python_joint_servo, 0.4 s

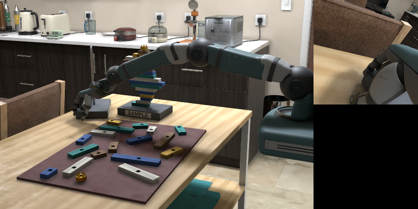R joints -3 69 44 18 31, 891 68 25, 25 32 -92, 92 -37 12, 27, tips 15 18 124, 15 77 125, 6 43 74. Torso joints 536. Base. Camera -112 1377 526, 43 -86 -27, -90 -44 -1
arm.servo_j([-0.045, 1.211, 0.770, 0.306, 0.535])
arm.gripper.move(0.027)
arm.move_thumb(0.015, 0.018, 0.124)
arm.move_index(0.015, 0.077, 0.125)
arm.move_middle(0.006, 0.043, 0.074)
torso.move(0.536)
base.move(0.000, 0.000, 0.000)

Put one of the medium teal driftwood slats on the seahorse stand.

arm.servo_j([-0.046, 1.131, 0.923, 0.262, 0.476])
arm.gripper.move(0.008)
arm.move_thumb(0.015, 0.018, 0.125)
arm.move_index(0.017, 0.055, 0.121)
